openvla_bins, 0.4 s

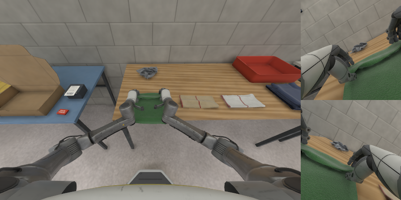R 83 -33 813, -14 13 98, 4 -99 14, 28, tips 15 29 134, 25 72 135, 6 73 135, -11 73 131. L -101 -23 805, 13 13 98, 5 99 -14, 30, tips 15 -27 134, 25 -73 136, 6 -74 136, -12 -73 132. Base. Head 0 49. Camera 623, 0 -66 -75

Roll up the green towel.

128 124 134 128 128 128 58 128 127 129 128 128 129 128 127 128 128 130 128 128 123 134 128 128 128 58 128 128 128 128 128 128 128 130 128 128 128 128 128 128 128 128 128
